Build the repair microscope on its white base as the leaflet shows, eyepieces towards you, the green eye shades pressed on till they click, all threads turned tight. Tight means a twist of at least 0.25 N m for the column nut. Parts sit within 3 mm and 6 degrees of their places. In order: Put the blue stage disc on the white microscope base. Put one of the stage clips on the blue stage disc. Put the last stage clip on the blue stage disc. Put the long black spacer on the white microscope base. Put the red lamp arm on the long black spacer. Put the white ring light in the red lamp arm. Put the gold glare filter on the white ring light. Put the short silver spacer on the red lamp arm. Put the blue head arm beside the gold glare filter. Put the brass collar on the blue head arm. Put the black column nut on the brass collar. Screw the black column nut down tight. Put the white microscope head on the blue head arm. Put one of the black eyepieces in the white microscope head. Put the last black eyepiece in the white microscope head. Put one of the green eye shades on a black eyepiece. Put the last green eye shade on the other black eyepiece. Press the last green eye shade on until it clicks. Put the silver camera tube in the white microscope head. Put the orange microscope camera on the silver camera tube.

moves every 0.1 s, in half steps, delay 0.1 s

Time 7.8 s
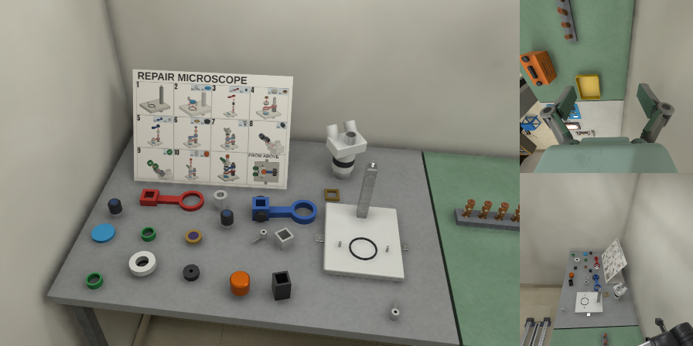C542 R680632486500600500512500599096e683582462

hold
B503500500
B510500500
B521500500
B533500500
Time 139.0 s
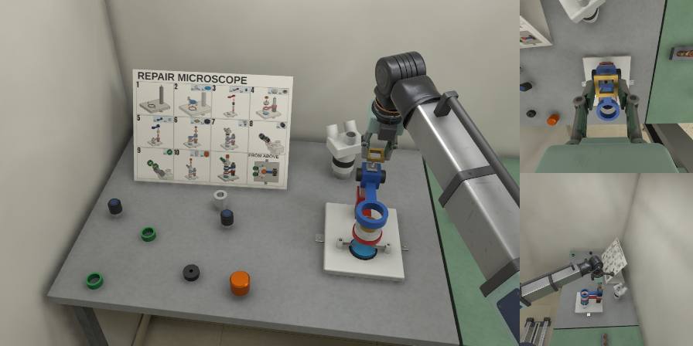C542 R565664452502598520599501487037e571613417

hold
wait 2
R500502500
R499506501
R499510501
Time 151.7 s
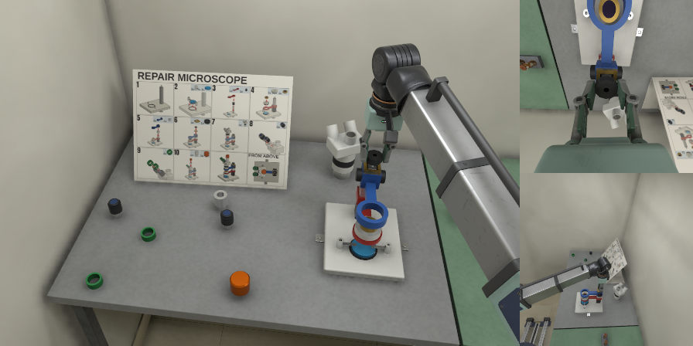C542 R565666453500600500400500504037e571614429

R500510500
R500510500
R500508500
R500508500
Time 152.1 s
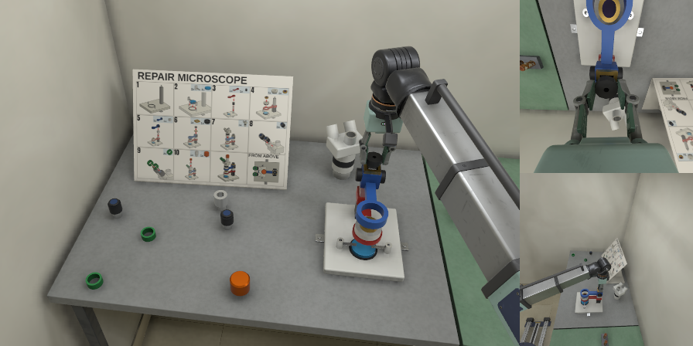C542 R565667453500600500400500504037e571615429

R500506500
hold
hold
R501504501500544500500
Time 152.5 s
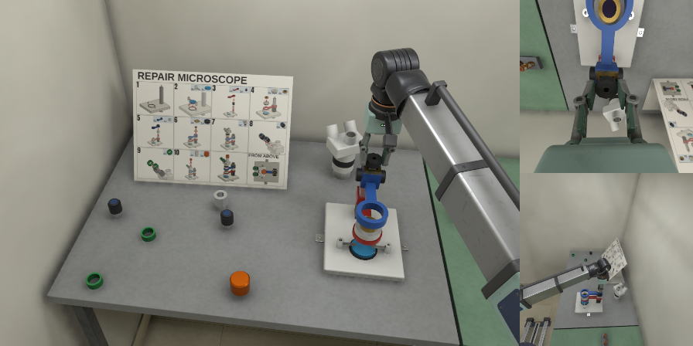C542 R565668453500600500400500504037e571616429

R501504501500590500500
R501504501500628500500
R501504501500642500500
R501504501500646500500
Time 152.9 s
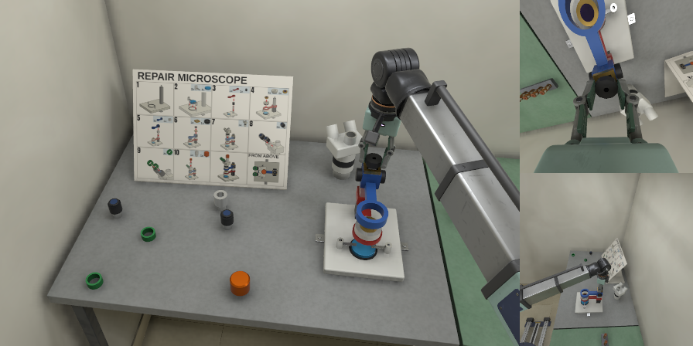C542 R565668453500600500413500549037e571616429

R501504501500646500500
R503504500500646500500
R503504500500646500500
R503504500500648500500
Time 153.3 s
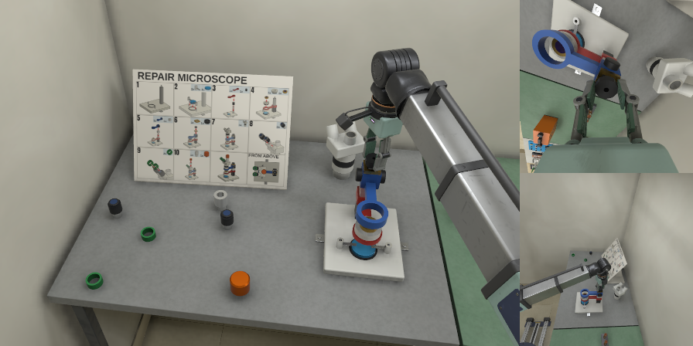C542 R565668453500600500476500597037e571616429

R501504499500648500500
R501504499500648500500
R501504499500646500500
R501504499500646500500
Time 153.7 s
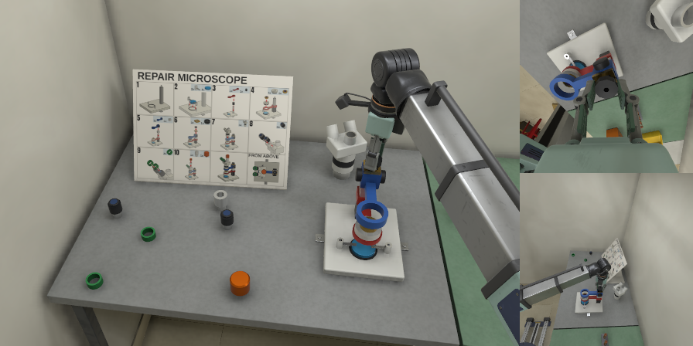C542 R565668453500600500555500583037e571616429

R501504499500646500500
R501504499500646500500
R500504497500646500500
R500504497500646500500
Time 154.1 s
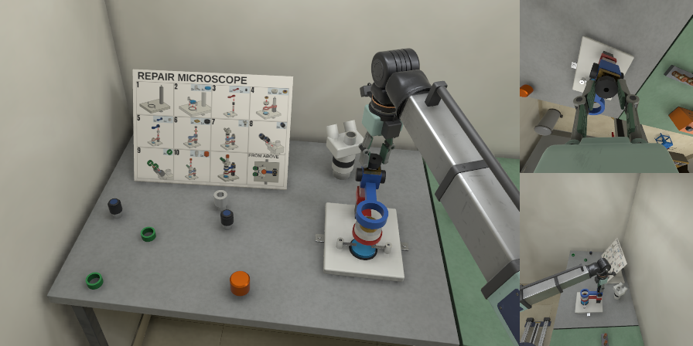C542 R565668453500600500599500517037e571616429

R499504499500648500500
R499504499500648500500
R499504499500646500500
R499504499500646500500
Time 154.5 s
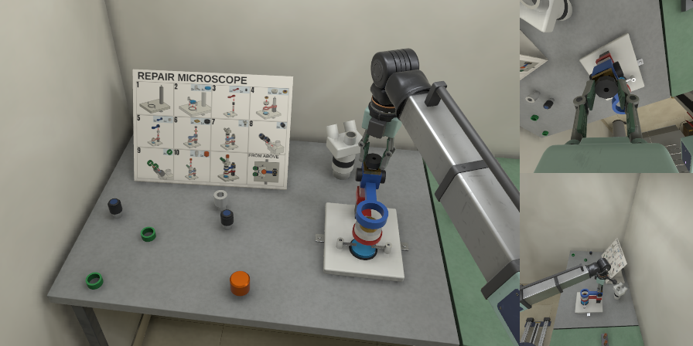C542 R565668453500600500573500431037e571616429

R500504500500646500500
R500504500499646501500
R500504500499646501500
R499504501500646500500
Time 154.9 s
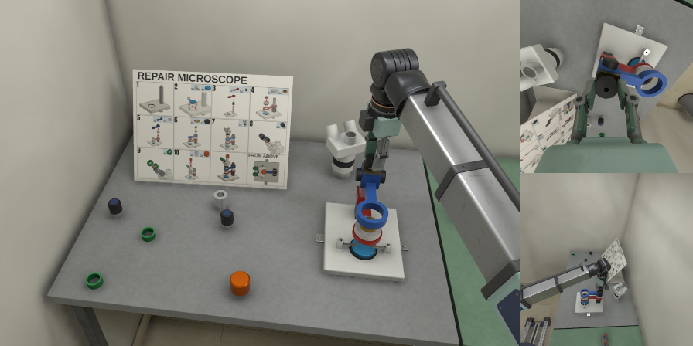C542 R565668453500600500510500401037e571616429

R499504501500646500500
R499504501500642500500
R499504501500630500500
R499504501500592500500
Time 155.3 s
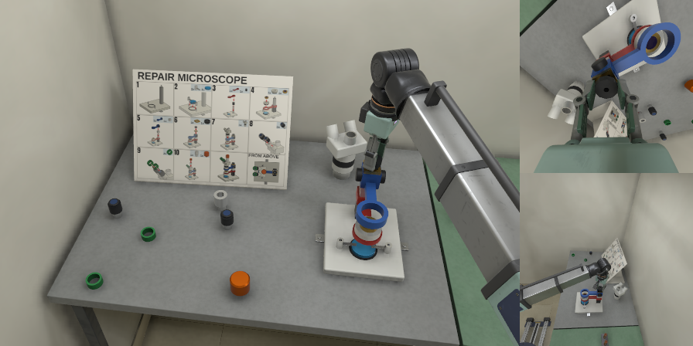C542 R565668453500600500435500424037e571616429

R499504501500552500500
hold
hold
hold
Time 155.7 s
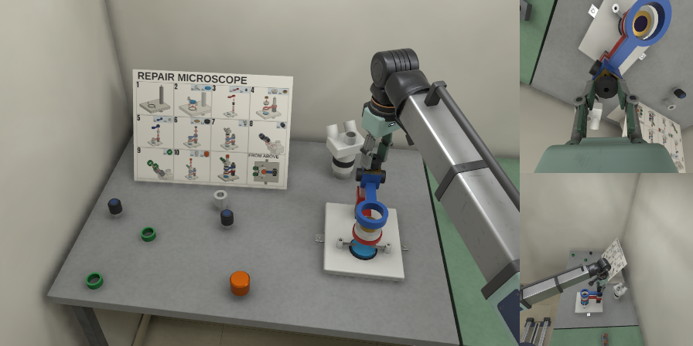C542 R565668453500600500415500447037e571616429

hold
R500500500
hold
hold
hold
R500500500500500500510
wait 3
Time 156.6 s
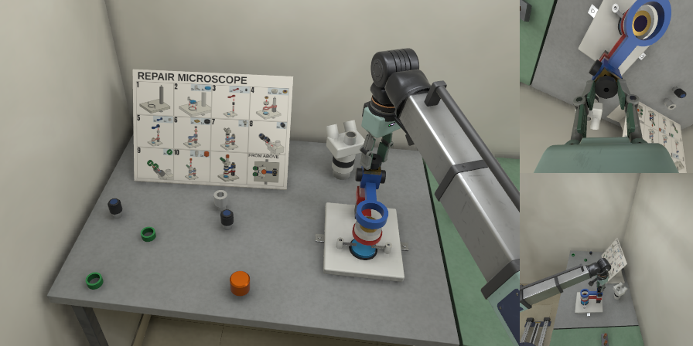C542 R565668453500600500415500448041e571616429

R500502500500484500500
R499502501500442500500
R499504501500398500500
R497502500500370500500
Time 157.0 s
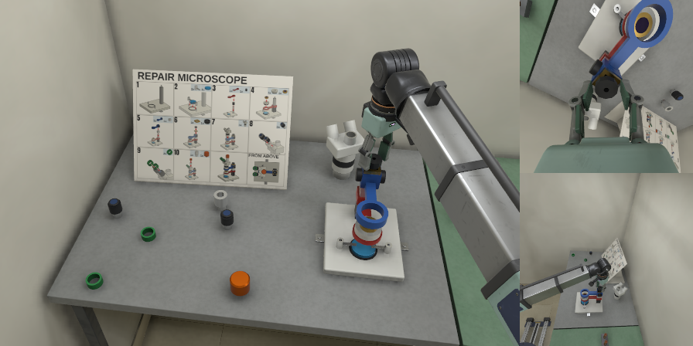C542 R565669453500600500420500440047e571616429

R499502499500360500500
R500500497500358500500
R501500499500356500500
R501500499500356500500
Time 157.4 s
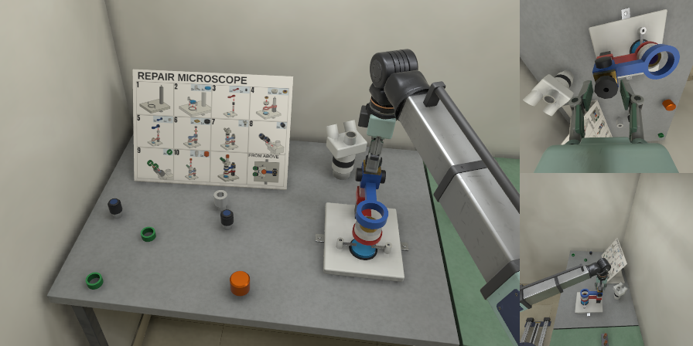C542 R565669453500600500482500402047e571616429

R500500500500356500500
R500500500500356500500
R500500500500356500500
R501500499500356500500
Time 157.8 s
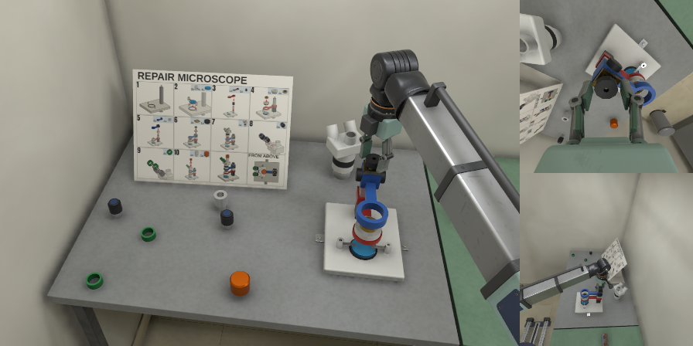C542 R565669453500600500560500420047e571616429

R501500499500356500500
R503500500500356500500
R501500501500356500500
R501500501500358500500
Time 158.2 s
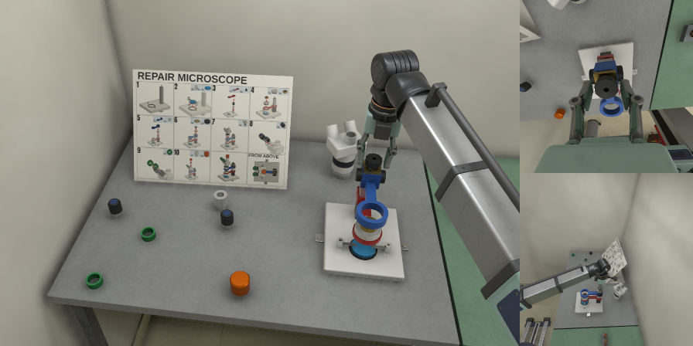C542 R565669453500600500599500488047e571616429

R500500500500358500500
R500500500500356500500
R500500500500356500500
R501500501500356500500
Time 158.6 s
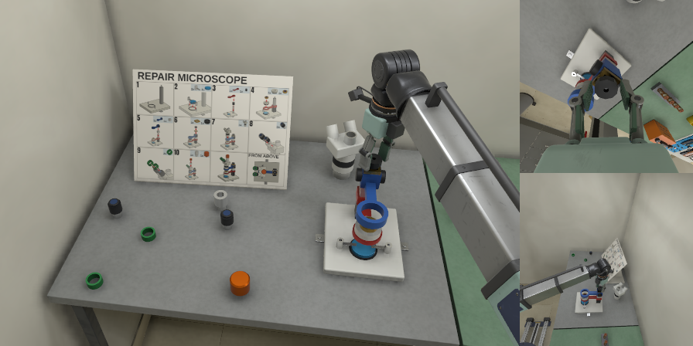C542 R565669453500600500577500564047e572616429

R501500501500356500500
R500500500500356500500
R499500501500356500500
R499500501500356500500
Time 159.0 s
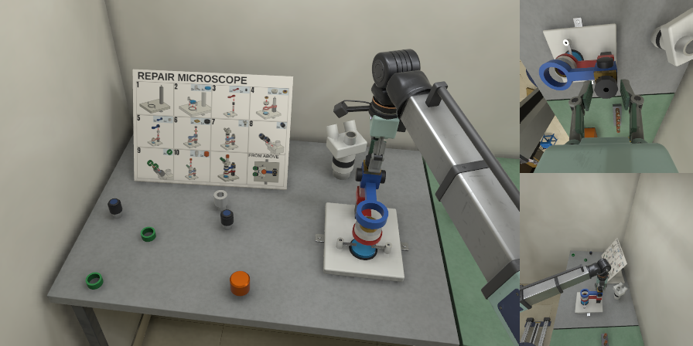C542 R565669453500600500496500600047e572616429

R499500501501356501500
R500502500501356501500
R500500500501356501500
R500500500501358499500
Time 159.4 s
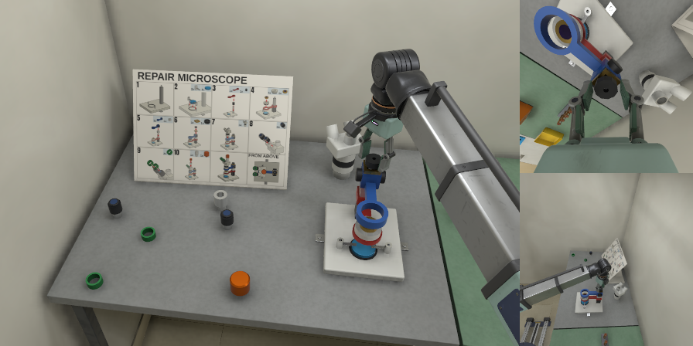C542 R565669453499600500425500566047e572617429

R499500501501374499500
R499500501500416500500
R500500500500456500500
hold
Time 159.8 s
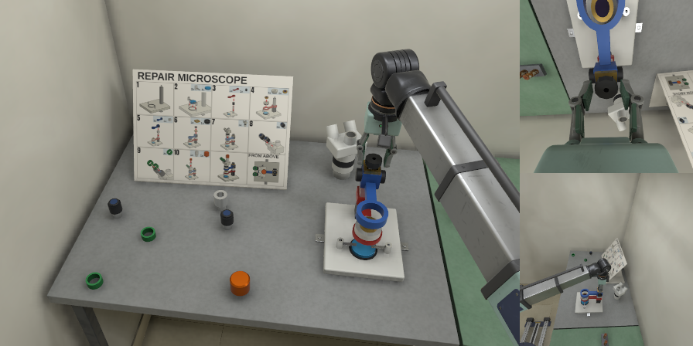C542 R565669453500600500400500510047e571616429

hold
hold
R500500500500502500486
hold
hold
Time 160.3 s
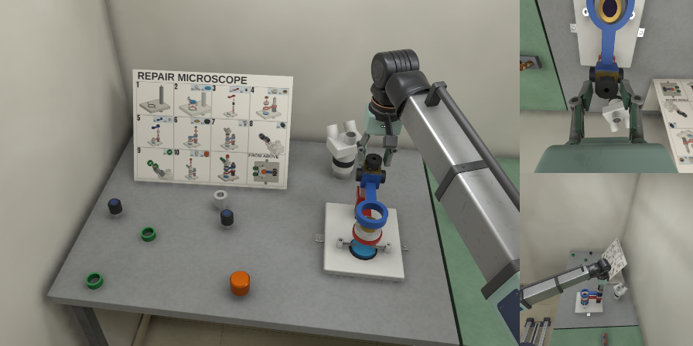C542 R565669453500600500400500503047e571616429

hold
hold
hold
R500500500500502500495
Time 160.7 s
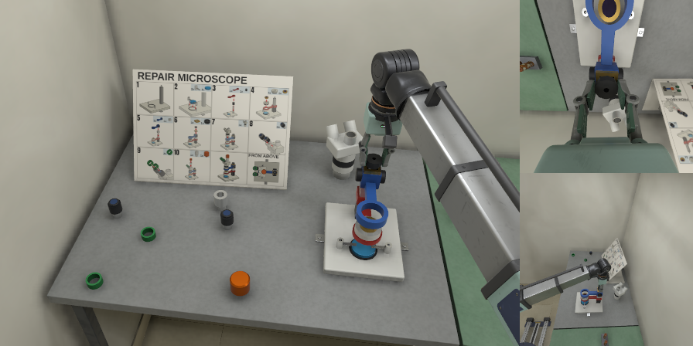C542 R565669453500600500400500504037e571616429

R500500500500536500500
R500500500500582500500
R500500500500620500500
R500502500500638500500
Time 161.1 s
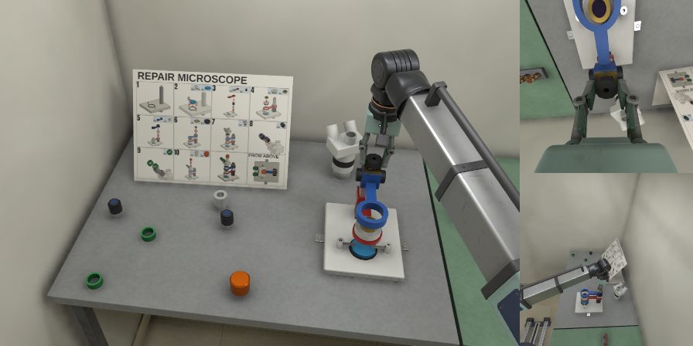C542 R565669453500600500404500529037e571616429

R500500500500642500500
R501500499500644500500
R501500499500644500500
R500500500500646500500
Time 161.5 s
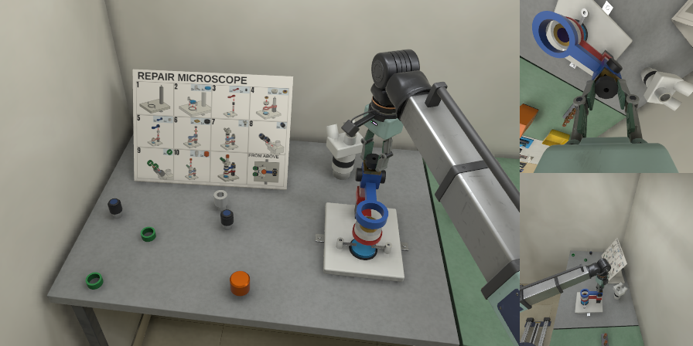C542 R565669453500600500454500589037e572616429

R500500500500646500500
R500500500500646500500
R500500500500644500500
R500502500500644500500
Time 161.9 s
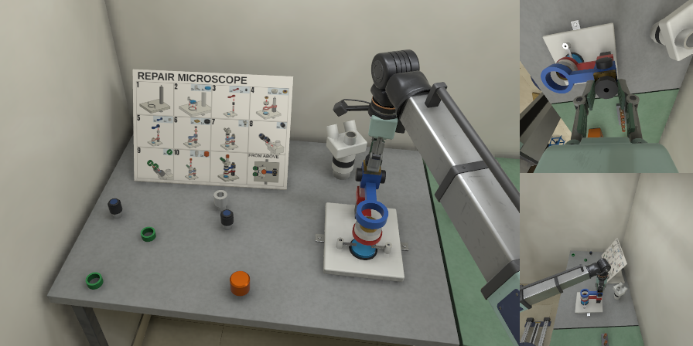C542 R565669453500600500534500594037e571616429

R500502500500646500500
R500502500500646500500
R500502500500646500500
R500502500500644500500
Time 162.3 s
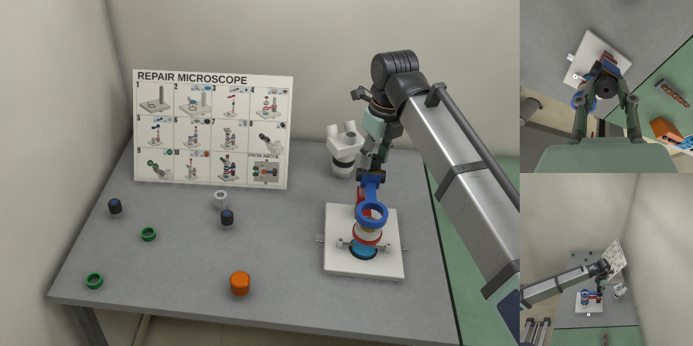C542 R565669453500600500592500540037e571617429

R500502500500644500500
R500500500500646500500
R500500500500646500500
R500500500500646500500
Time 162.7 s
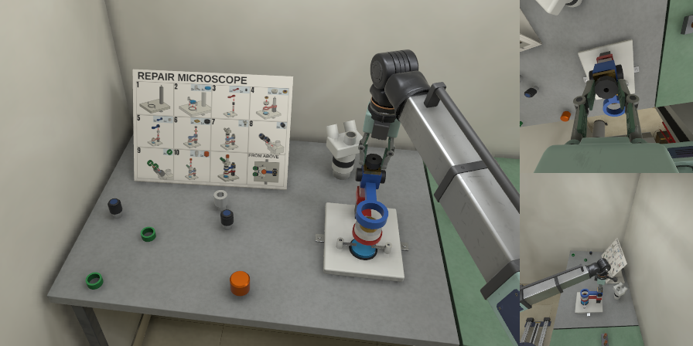C542 R565669453500600500592500460037e571617429

R500500500500644500500
R500500500500644500500
R500502500500644500500
R500502500500644500500
